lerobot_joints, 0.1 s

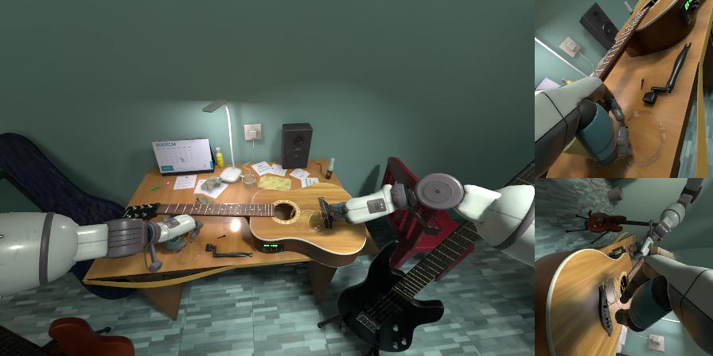R joints 50 79 -36 123 106 -35 -100, 616 -281 153, 69 17 -70, -25 97 0, 4, tips 21 41 153, 24 76 155, 9 55 93. L joints 116 64 -122 120 25 -31 52, 639 233 16, 18 7 -98, -76 64 -10, 4, tips 24 -41 133, 27 -76 135, 9 -55 92. Torso joints 424. Base. Head -6 40. Camera 226 -8 636, 76 -8 -64, -10 -99 0
{"right_j1.pos": 49.9, "right_j2.pos": 78.8, "right_j3.pos": -35.8, "right_j4.pos": 122.7, "right_j5.pos": 106.4, "right_j6.pos": -34.9, "right_j7.pos": -99.7, "right_grip.pos": 4, "right_thumb_x.pos": 21.3, "right_thumb_y.pos": 40.7, "right_thumb_z.pos": 153.0, "right_index_x.pos": 23.6, "right_index_y.pos": 75.8, "right_index_z.pos": 155.2, "right_middle_x.pos": 8.6, "right_middle_y.pos": 54.8, "right_middle_z.pos": 92.8, "left_j1.pos": 116.4, "left_j2.pos": 64.0, "left_j3.pos": -122.3, "left_j4.pos": 120.2, "left_j5.pos": 24.8, "left_j6.pos": -31.1, "left_j7.pos": 51.8, "left_grip.pos": 3, "left_thumb_x.pos": 23.9, "left_thumb_y.pos": -40.9, "left_thumb_z.pos": 133.3, "left_index_x.pos": 26.6, "left_index_y.pos": -75.9, "left_index_z.pos": 135.1, "left_middle_x.pos": 8.7, "left_middle_y.pos": -54.8, "left_middle_z.pos": 92.5, "t1.pos": 423.5, "forward.pos": 0.0, "left.pos": 0.0, "turn_left.pos": 0.0, "pan.pos": -5.7, "tilt.pos": 40.1}

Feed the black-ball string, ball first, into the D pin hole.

{"right_j1.pos": 49.9, "right_j2.pos": 78.8, "right_j3.pos": -35.8, "right_j4.pos": 122.7, "right_j5.pos": 106.4, "right_j6.pos": -34.9, "right_j7.pos": -99.8, "right_grip.pos": 4, "right_thumb_x.pos": 21.4, "right_thumb_y.pos": 40.0, "right_thumb_z.pos": 153.1, "right_index_x.pos": 23.3, "right_index_y.pos": 76.5, "right_index_z.pos": 154.7, "right_middle_x.pos": 8.6, "right_middle_y.pos": 55.2, "right_middle_z.pos": 92.4, "left_j1.pos": 114.3, "left_j2.pos": 63.7, "left_j3.pos": -121.5, "left_j4.pos": 119.1, "left_j5.pos": 22.7, "left_j6.pos": -30.6, "left_j7.pos": 52.9, "left_grip.pos": 3, "left_thumb_x.pos": 23.9, "left_thumb_y.pos": -41.6, "left_thumb_z.pos": 133.8, "left_index_x.pos": 26.3, "left_index_y.pos": -75.8, "left_index_z.pos": 135.3, "left_middle_x.pos": 8.7, "left_middle_y.pos": -54.9, "left_middle_z.pos": 92.5, "t1.pos": 423.5, "forward.pos": 0.0, "left.pos": 0.0, "turn_left.pos": 0.0, "pan.pos": -5.8, "tilt.pos": 40.1}
